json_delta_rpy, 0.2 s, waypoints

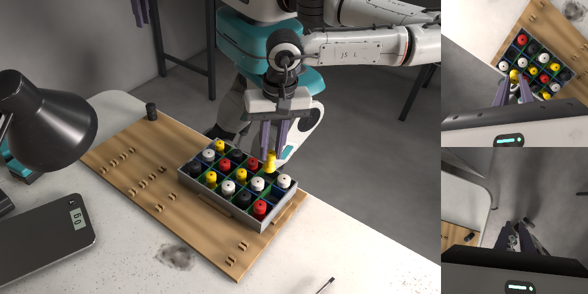R 318 -269 210, 0 0 -100, -84 -54 0, 24. L 264 398 126, -1 0 -100, 91 -41 -1, 23. Base. Camera 637 828 669, -36 -64 -68, -87 49 -1

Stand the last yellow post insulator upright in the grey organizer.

{"right": {"position": {"x": -0.6, "y": 1.0, "z": -0.1}, "rotation": {"roll": 0.6, "pitch": 0.0, "yaw": 0.1}}, "left": {"position": {"x": 0.0, "y": 0.0, "z": -40.0}, "rotation": {"roll": 0.1, "pitch": -0.1, "yaw": 0.4}, "grip": 0.00}}
